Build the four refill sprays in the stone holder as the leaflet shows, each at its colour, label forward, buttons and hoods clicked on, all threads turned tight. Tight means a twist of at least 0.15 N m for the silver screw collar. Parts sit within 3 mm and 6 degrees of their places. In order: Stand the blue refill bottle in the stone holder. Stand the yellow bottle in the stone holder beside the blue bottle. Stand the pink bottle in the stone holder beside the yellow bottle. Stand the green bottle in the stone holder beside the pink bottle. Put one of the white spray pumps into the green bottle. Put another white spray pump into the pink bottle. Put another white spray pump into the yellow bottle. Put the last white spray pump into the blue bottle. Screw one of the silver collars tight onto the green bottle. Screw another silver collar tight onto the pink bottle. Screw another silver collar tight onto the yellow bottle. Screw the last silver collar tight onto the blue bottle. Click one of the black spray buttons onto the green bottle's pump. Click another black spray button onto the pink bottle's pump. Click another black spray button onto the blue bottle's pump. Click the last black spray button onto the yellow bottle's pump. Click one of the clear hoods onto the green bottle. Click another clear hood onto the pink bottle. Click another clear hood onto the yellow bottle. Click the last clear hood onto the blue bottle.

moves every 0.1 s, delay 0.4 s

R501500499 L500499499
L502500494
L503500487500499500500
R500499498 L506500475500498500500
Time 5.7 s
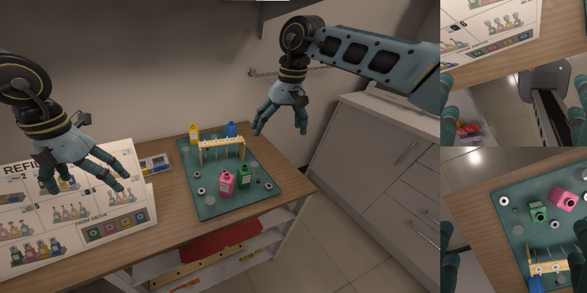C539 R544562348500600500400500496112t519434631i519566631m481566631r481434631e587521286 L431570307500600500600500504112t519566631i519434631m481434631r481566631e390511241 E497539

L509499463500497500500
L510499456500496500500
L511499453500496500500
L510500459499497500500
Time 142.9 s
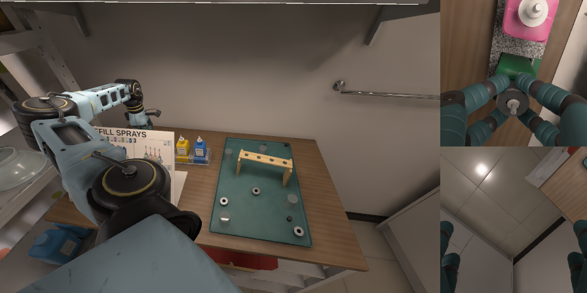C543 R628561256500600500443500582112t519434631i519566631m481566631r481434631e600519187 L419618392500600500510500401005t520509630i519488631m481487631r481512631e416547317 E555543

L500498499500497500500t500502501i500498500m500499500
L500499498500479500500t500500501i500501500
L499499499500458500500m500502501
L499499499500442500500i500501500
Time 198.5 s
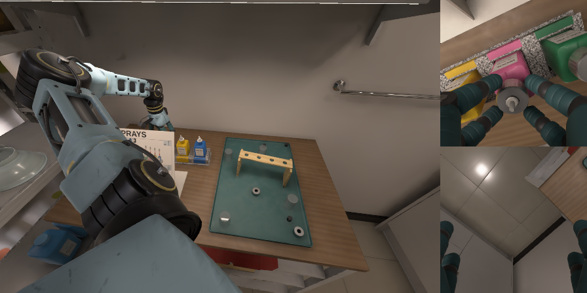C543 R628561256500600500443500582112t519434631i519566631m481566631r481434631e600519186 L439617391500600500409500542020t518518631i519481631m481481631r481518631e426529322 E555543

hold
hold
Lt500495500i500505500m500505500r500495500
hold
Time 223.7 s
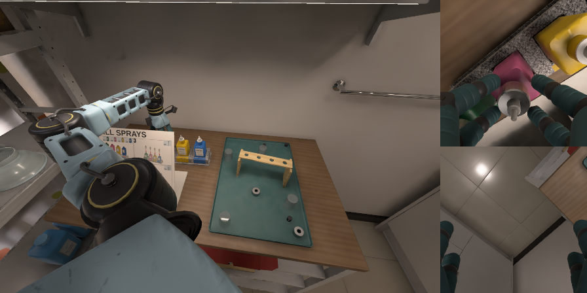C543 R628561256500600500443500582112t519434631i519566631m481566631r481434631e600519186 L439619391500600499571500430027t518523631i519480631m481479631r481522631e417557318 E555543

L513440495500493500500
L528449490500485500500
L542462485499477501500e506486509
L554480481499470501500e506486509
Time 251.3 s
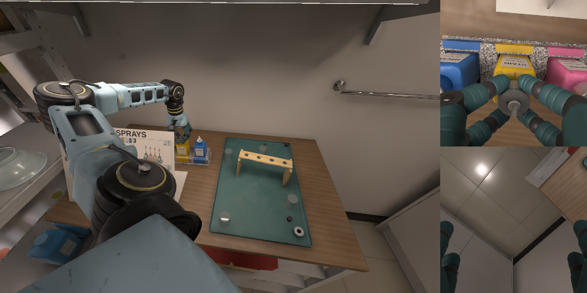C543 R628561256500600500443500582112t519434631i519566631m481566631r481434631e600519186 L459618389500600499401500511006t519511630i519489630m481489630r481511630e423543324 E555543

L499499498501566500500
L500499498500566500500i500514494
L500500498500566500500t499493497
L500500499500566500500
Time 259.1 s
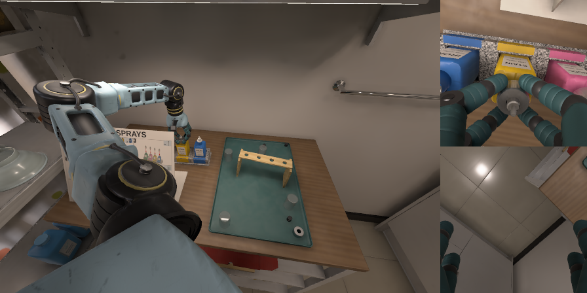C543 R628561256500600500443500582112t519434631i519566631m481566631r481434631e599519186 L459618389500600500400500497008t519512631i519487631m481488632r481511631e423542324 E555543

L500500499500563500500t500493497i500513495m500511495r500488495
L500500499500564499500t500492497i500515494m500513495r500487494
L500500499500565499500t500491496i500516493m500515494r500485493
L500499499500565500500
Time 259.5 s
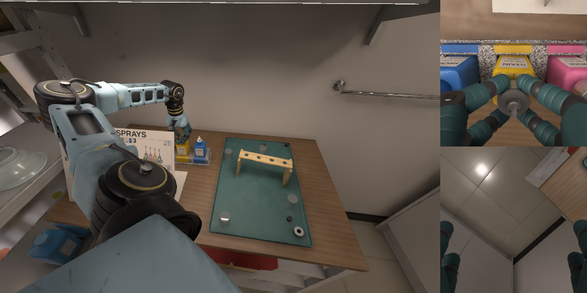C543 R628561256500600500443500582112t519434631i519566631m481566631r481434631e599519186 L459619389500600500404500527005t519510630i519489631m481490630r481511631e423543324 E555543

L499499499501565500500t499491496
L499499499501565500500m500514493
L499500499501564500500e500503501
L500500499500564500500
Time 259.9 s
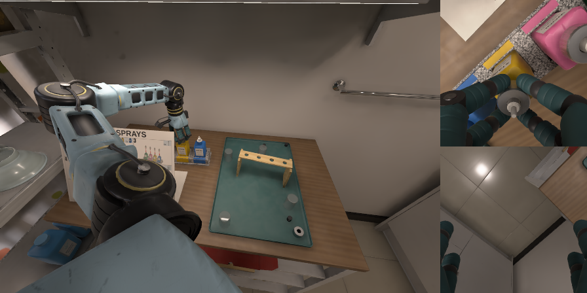C543 R628560256500600500443500582112t519434631i519566631m481566631r481434631e599519186 L459619389500600499449501586004t519510630i519489631m481491630r481510630e423543325 E555543

L500500498500565500500
L500499499500565500500
L500499499501563500500
L500499499501552500500e499502499
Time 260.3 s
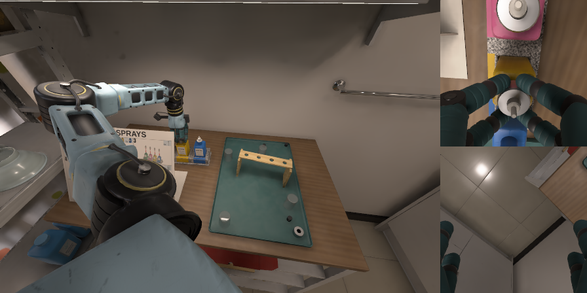C543 R628561256500600500443500582112t519434631i519566631m481566631r481434631e599519187 L459619389500600500524500597004t519510630i519489631m481491630r481510630e423544324 E555543

L499499499500540500500
L499499499500531500500
L500500499500528500500
L500500498500527500500t499492497i500513494m500511495r500488495
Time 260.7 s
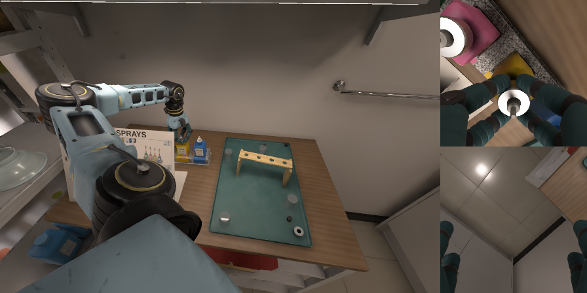C543 R628561256500600500443500582112t519434631i519566631m481566631r481434631e599519186 L459619389500600500584500554004t519510630i519489631m481491630r481510630e423544324 E555543

L500499498500526500500t499494498i500511495m500509496r500490496
L500499499501526499500
L499499499501526499500
L499500499500526500500
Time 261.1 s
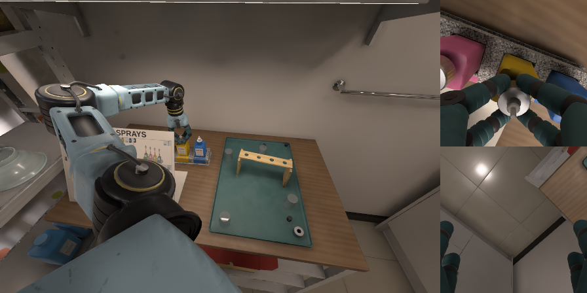C543 R628560256500600500443500582112t519434631i519566631m481566631r481434631e599519186 L459619389500600499598500521004t519510630i519489631m481491630r481510630e423544324 E555543

L499500499500526500500
L500500499500526500500e501504502
L500499499500527500500
L500499499500527500500
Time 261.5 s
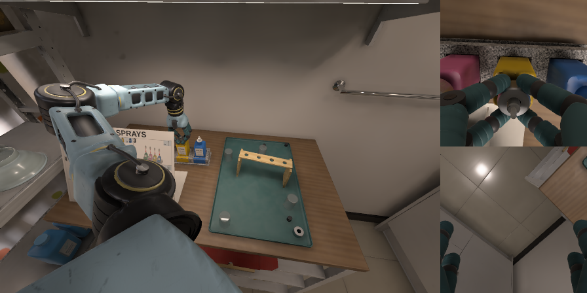C543 R628561256500600500443500582112t519434631i519566631m481566631r481434631e599519186 L459619389500600500599500490005t519510631i519489631m481490630r481511631e423544324 E555543

L500500499501526500500
L500500499501526500500
L499499499500526500500
L499499499500526500500
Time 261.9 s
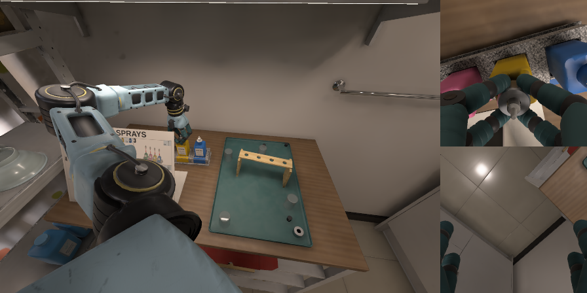C543 R628561256500600500443500582112t519434631i519566631m481566631r481434631e599519187 L459619389500600499591500459005t519510631i519489631m481490630r481511631e423545324 E555543

L500500499500527500500
L500500499500527500500
L500500498500526500500
L500499499500526500500
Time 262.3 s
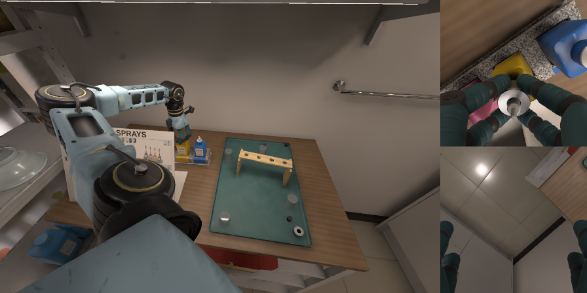C543 R628561256500600500443500582112t519434631i519566631m481566631r481434631e599519187 L459619389500600500574500432005t519510631i519489631m481490630r481511631e423544324 E555543

L499499499500526500500e499503499
L499500499500527499500
L500500499500526499500
L500500499500526500500
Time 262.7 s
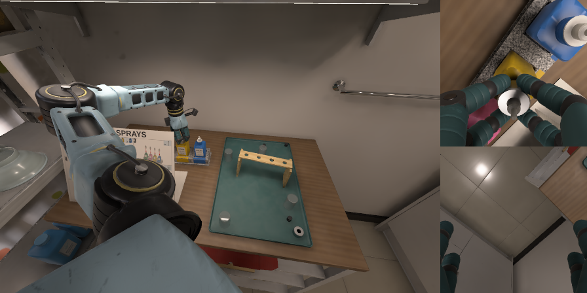C543 R628561256500600500443500582112t519434631i519566631m481566631r481434631e599519187 L459619389500600499545500411005t519510631i519489631m481490630r481511631e423544325 E555543

L500500499501526500500
L499500499501527500500
L499500499500527500500t499493497i500513494m500511495r500488495
L500499499500527500500t499492497i500515494m500512495r500486494
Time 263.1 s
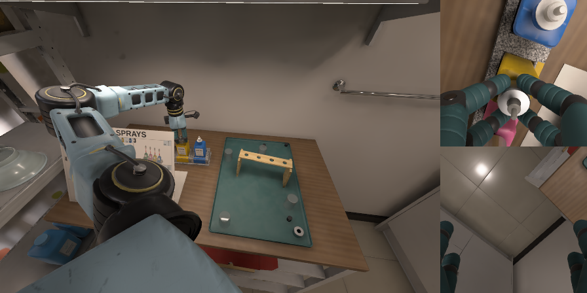C543 R628561256500600500443500582112t519434631i519566631m481566631r481434631e599519187 L459619389500600499519499402005t519510631i519489631m481490630r481511631e422545324 E555543

L500499499500525500500t499491496i500516493m500512494r500485493
L500499498500518500500i500516493m500512494r500485493
Li500516493r500485493
hold
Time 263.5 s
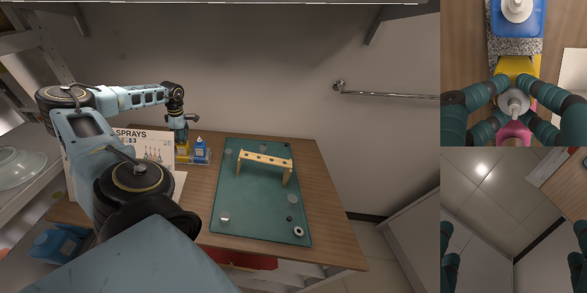C543 R628561256500600500443500582112t519434631i519566631m481566631r481434631e599519187 L459619389500600500483500401004t520509630i519489631m481492630r481511631e422545324 E555543

L500499498500500500500
hold
hold
hold
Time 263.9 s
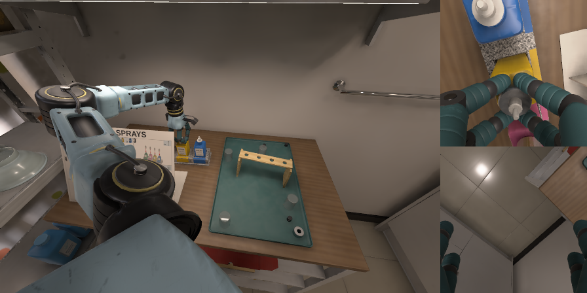C543 R628561256500600500443500582112t519434631i519566631m481566631r481434631e599519186 L459619389500600499465500406001t521507629i519489631m481495629r481510630e422545324 E555543

hold
hold
Le500505501
Le498510499
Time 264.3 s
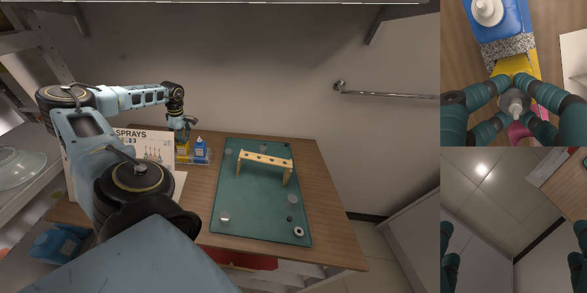C543 R628561256500600500443500582112t519434631i519566631m481566631r481434631e600519186 L459619389500600499466499406001t521507629i519489631m481495629r481510630e422545324 E555543

Le497516499
Le497518499
Re500500502 Le498519499
Re500500502 Le499519499
Le500518499
Le500520498
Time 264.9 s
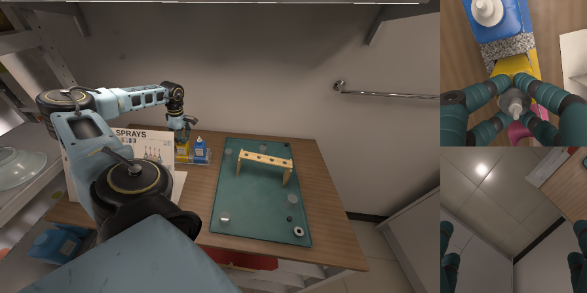C543 R628560256500600500443500582112t519434631i519566631m481566631r481434631e599519186 L459619389500600499466500406001t521507629i519489631m481495629r481510630e421549323 E555543

hold
hold
hold
hold
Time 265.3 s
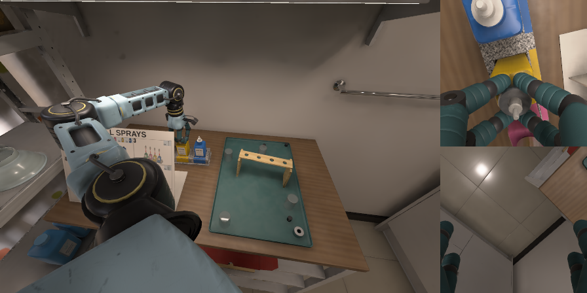C543 R628560256500600500443500582112t519434631i519566631m481566631r481434631e600519186 L459619389500600499466500406001t521507629i519489631m481495629r481510630e421554323 E555543

Lt499493497
Lt498495498i500514494m500507496r500488494
Lt498503500i500504498m500498500r500497498
Lt498511502i500494500m500488502r500507501
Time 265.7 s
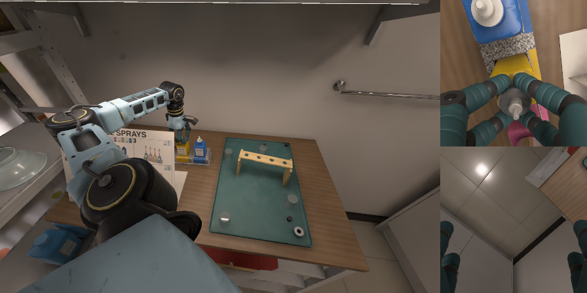C543 R628561256500600500443500582112t519434631i519566631m481566631r481434631e600519186 L459619389500600499466499406001t521507629i519489631m481495629r481510630e421557323 E555543

Lt498513502i500491500m500486502r500510501
Lt498513502i500491500m500484502r500510501
Lt498509501i500492500m500486502
Lt499502500i500497500m500495501r500503500
Lm500500501
L499493499i500501500m500502500r500499500e500504499
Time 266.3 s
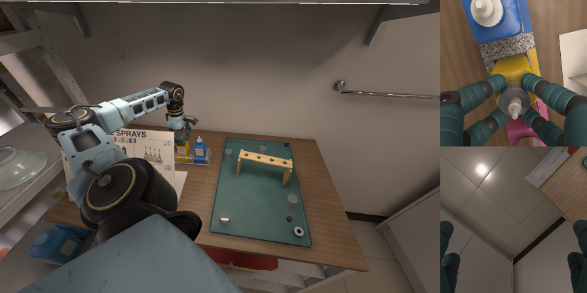C543 R628561256500600500443500582112t519434631i519566631m481566631r481434631e600519186 L459619389500600499465500406020t519519631i519482631m481484630r481518631e421557323 E555543

L499484499
L500469499i500501500
L500454498
L503443496500497500500
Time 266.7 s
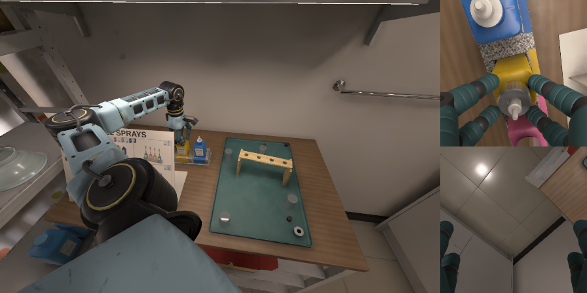C543 R628561256500600500443500582112t519434631i519566631m481566631r481434631e599519186 L459619389500600499465499406026t518521631i519479631m481478632r481521631e421557323 E555543

L507438492500493500500e505497506
L518447483500484500500
L532462472499472501500
L543483463499462501500
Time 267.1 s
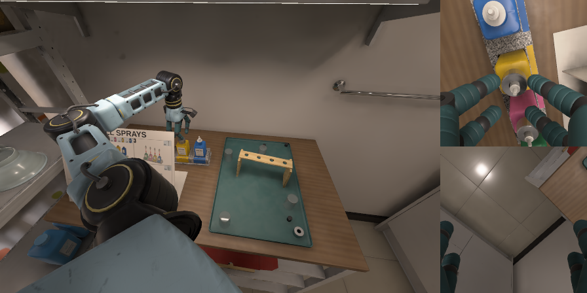C543 R628561256500600500443500582112t519434631i519566631m481566631r481434631e600519186 L459608389500600500465500406025t518521631i519480631m481480631r481520631e421558322 E555543

L549500459499457500500
L550513457499455500500e503501503
L550519456499455499500e505501505
L550521456499455499500e509498509
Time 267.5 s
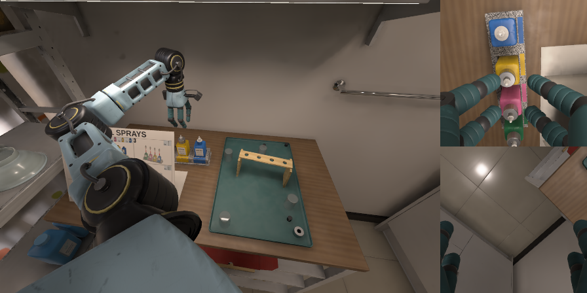C543 R628560256500600500443500582112t519434631i519566631m481566631r481434631e600519186 L468591381500600500493500400025t518521631i519480631m481480631r481520631e422557324 E555543

L550522456499455499500e513497512
L550522456499455499500
L550522456499455499500
L550522456500455499500
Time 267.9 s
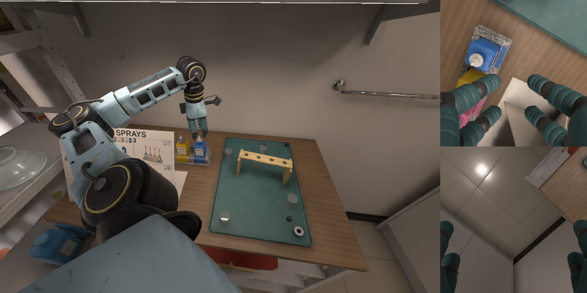C543 R628560256500600500443500582112t519434631i519566631m481566631r481434631e599519187 L483595369499600501538501408025t518521631i519480631m481480631r481520631e422557325 E555543

L550523456500455499500
L550523457500455499500
L550523456499455499500
L550522456499455499500
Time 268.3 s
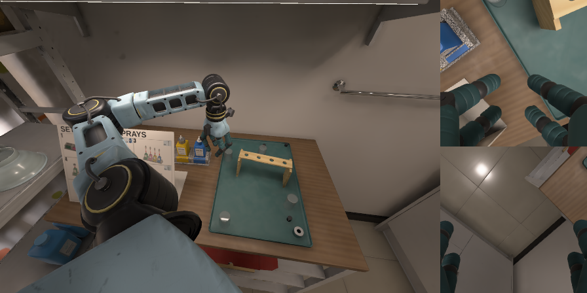C543 R628561256500600500443500582112t519434631i519566631m481566631r481434631e599519187 L501603355499600500580501440025t518521631i519480631m481480631r481520631e427555329 E555543

L550522456499455499500
L550522456500455499500e561491518
L550523456500455499500e565494514
L550522456500455499500
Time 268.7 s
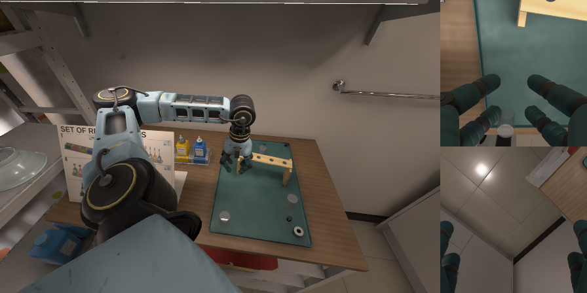C543 R628561256500600500443500582112t519434631i519566631m481566631r481434631e599519186 L518611341499600501599501489025t518521631i519480631m481480631r481520631e440551338 E555543

L550522456500455499500
L550522456500455498500
L549523456500455498500
L548522458499456498500
